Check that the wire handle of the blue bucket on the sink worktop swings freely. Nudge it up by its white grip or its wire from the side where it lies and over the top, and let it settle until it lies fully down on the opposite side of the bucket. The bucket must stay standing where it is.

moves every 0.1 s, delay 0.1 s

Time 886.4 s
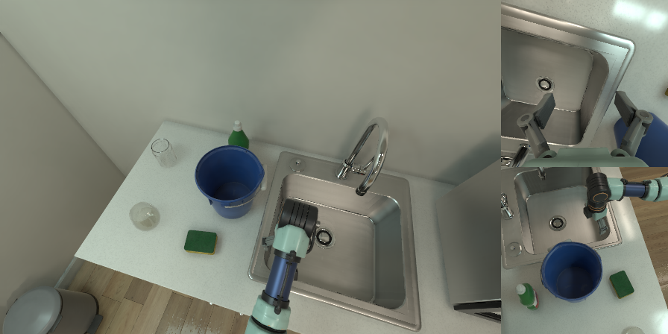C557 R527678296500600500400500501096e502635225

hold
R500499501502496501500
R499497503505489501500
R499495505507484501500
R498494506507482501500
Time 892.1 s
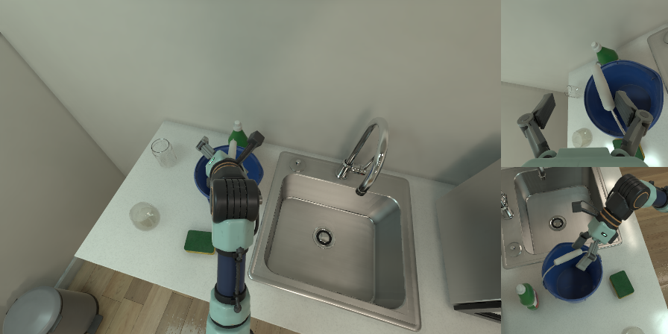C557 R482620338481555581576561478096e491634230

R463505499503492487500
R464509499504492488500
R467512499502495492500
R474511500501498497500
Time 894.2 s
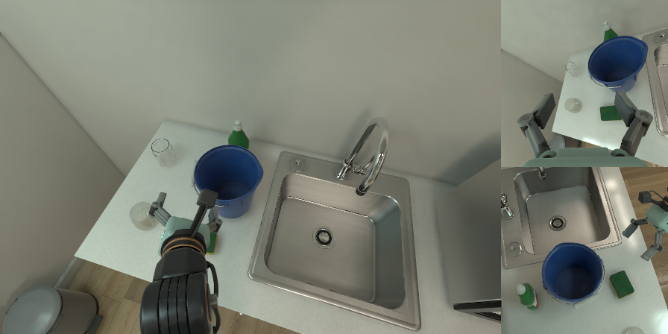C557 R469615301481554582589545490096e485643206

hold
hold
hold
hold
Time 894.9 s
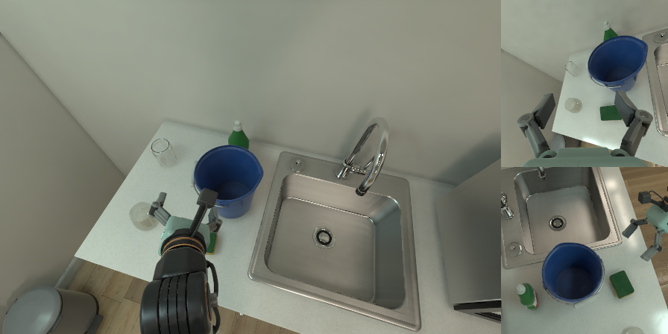C557 R469615301482554582589545490096e485643206

done
